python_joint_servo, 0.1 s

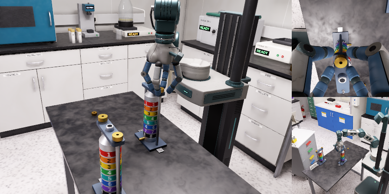R joints 43 -103 44 46 -1 90 103, 433 311 257, 0 0 -100, 73 -68 0, 42, tips 0 -30 157, 30 0 157, 0 30 157, -30 0 157. Torso joints 587. Base. Camera 801 999 573, -38 -83 -42, -92 40 4
arm.servo_j([0.758, -1.789, 0.763, 0.811, -0.022, 1.565, 1.805])
arm.gripper.move(0.042)
arm.move_thumb(0.000, -0.030, 0.157)
arm.move_index(0.030, 0.000, 0.157)
arm.move_middle(0.000, 0.030, 0.157)
arm.move_ring(-0.030, 0.000, 0.157)
torso.move(0.587)
base.move(0.000, 0.000, 0.000)

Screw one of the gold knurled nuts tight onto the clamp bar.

arm.servo_j([0.749, -1.747, 0.770, 0.800, -0.237, 1.570, 1.510])
arm.gripper.move(0.041)
arm.move_index(0.030, 0.000, 0.158)
